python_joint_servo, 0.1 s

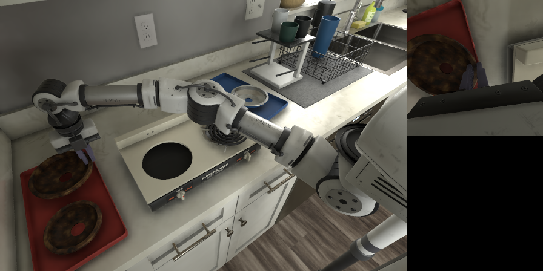R joints -17 102 -96 46 -77 94 -116, 761 441 77, 0 0 -100, -2 -100 0, 10. Torso joints 680. Base. Camera 201 393 585, 59 -41 -69, -57 -82 -1
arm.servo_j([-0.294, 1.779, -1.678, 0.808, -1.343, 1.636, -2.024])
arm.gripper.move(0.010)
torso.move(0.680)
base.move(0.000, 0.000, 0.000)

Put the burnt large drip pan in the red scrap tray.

arm.servo_j([-0.350, 1.749, -1.693, 0.722, -1.359, 1.618, -2.056])
arm.gripper.move(0.000)
